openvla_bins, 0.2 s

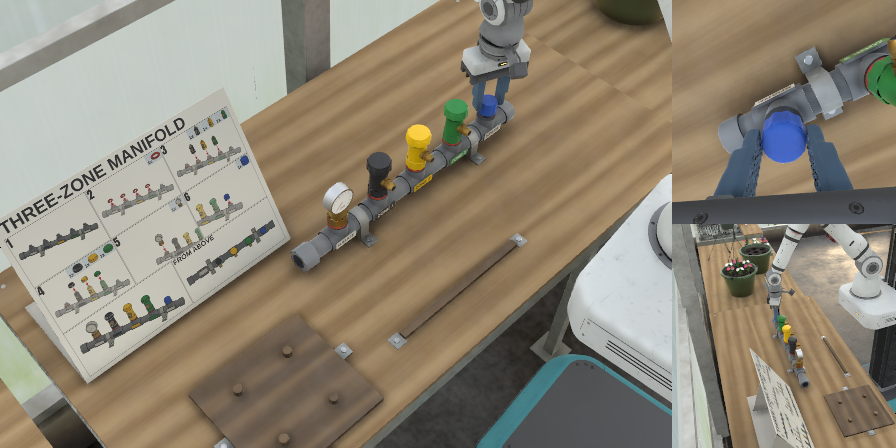R 283 -230 1604, 1 62 78, -94 28 -21, 35. Base. Camera 1228, 0 -61 -79

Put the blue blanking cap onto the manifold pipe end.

128 132 132 128 128 128 56 128 128 128
